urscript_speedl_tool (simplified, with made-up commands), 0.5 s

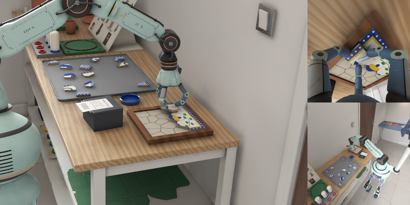R 90 777 1641, 5 100 -7, 57 -9 -82, 43, tips 0 -31 134, 26 14 133, -25 14 133. Base. Camera 813, 2 42 91, 100 -4 0

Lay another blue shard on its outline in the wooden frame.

speedl(in_tool([0.000, 0.000, 0.018, -0.04, -0.01, 0.02]), a=5)
rq_move(204)
set_thumb([0.000, 0.000, 0.000])
set_index([0.000, 0.000, 0.000])
set_middle([0.000, 0.000, 0.000])
set_base([0.000, 0.000, 0.000])
